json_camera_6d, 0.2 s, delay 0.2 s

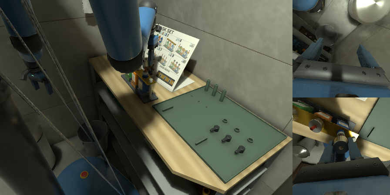R -2 -169 833, -3 79 61, 89 30 -35, 38. L -594 -45 1029, -2 79 61, -92 -26 30, 94. Base. Camera 1290, 2 -79 -61
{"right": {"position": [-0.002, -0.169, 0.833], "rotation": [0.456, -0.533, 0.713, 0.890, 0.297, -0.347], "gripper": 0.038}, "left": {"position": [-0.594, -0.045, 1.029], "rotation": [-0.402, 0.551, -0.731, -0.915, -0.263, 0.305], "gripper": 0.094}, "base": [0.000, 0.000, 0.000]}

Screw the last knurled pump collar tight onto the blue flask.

{"right": {"position": [-0.003, -0.161, 0.839], "rotation": [0.456, -0.534, 0.712, 0.890, 0.298, -0.346], "gripper": 0.029}, "left": {"position": [-0.594, -0.045, 1.029], "rotation": [-0.402, 0.551, -0.731, -0.915, -0.263, 0.305], "gripper": 0.094}, "base": [0.000, 0.000, 0.000]}
